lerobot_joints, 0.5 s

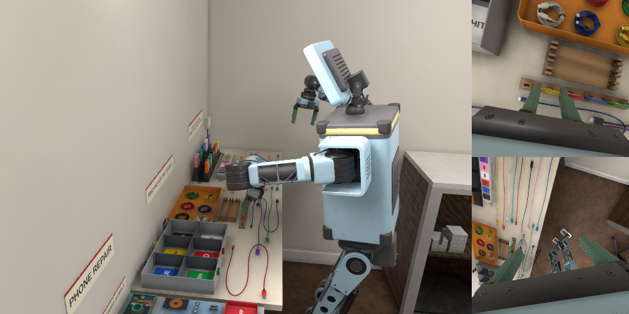R joints 92 84 -55 113 -75 106 -107, 346 -432 341, 9 15 -98, -63 -76 -17, 110. L joints 90 25 -105 112 -127 84 -65, 420 98 62, 36 13 -93, 35 -94 0, 35. Torso joints 509. Base. Camera -210 1465 872, 42 -84 -35, -89 -45 3
{"right_j1.pos": 91.9, "right_j2.pos": 83.6, "right_j3.pos": -55.2, "right_j4.pos": 112.7, "right_j5.pos": -74.9, "right_j6.pos": 106.2, "right_j7.pos": -107.4, "right_grip.pos": 100, "left_j1.pos": 89.6, "left_j2.pos": 24.9, "left_j3.pos": -105.4, "left_j4.pos": 112.2, "left_j5.pos": -127.1, "left_j6.pos": 84.4, "left_j7.pos": -65.0, "left_grip.pos": 32, "t1.pos": 509.1, "forward.pos": 0.0, "left.pos": 0.0, "turn_left.pos": 0.0}

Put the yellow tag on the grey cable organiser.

{"right_j1.pos": 91.9, "right_j2.pos": 83.5, "right_j3.pos": -55.2, "right_j4.pos": 112.7, "right_j5.pos": -75.0, "right_j6.pos": 106.3, "right_j7.pos": -107.3, "right_grip.pos": 100, "left_j1.pos": 97.0, "left_j2.pos": 32.0, "left_j3.pos": -100.4, "left_j4.pos": 117.2, "left_j5.pos": -118.7, "left_j6.pos": 87.4, "left_j7.pos": -71.1, "left_grip.pos": 22, "t1.pos": 509.1, "forward.pos": 0.0, "left.pos": 0.1, "turn_left.pos": 0.0}
